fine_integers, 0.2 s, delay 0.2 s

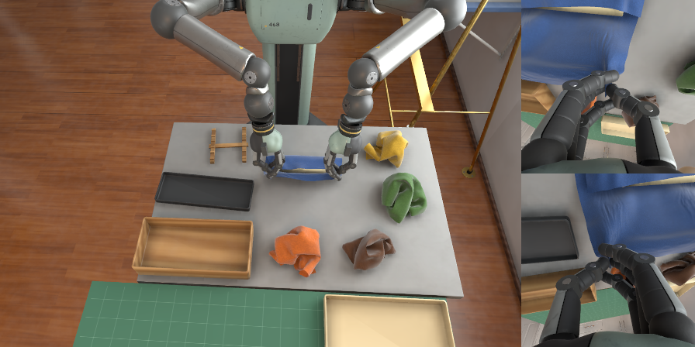R 634 -49 906, 26 14 -96, -2 99 14, 0, tips 0 -7 144, 23 -3 143, 0 9 149, -23 -7 143. L 636 143 905, 27 -13 -95, 5 99 -12, 0, tips 0 6 144, 23 5 143, 0 -10 149, -23 8 143. Base. Camera 1269 -16 1870, -54 -6 -84, -5 100 -4
63450,-4929,90642,-48,28736,2018,0,0,-707,14438,2303,-340,14318,0,934,14888,-2303,-685,14287,63590,14325,90462,477,28553,-1793,0,0,559,14400,2303,471,14305,0,-1030,14946,-2303,795,14253,0,0,0

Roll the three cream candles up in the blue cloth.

59922,-5022,91612,-110,28095,1982,0,0,665,13712,2303,-343,14296,0,-671,14203,-2303,-645,14288,60134,14294,91558,660,27982,-1662,1,0,-781,13650,2303,439,14278,0,651,14282,-2303,774,14274,-3,-1,0
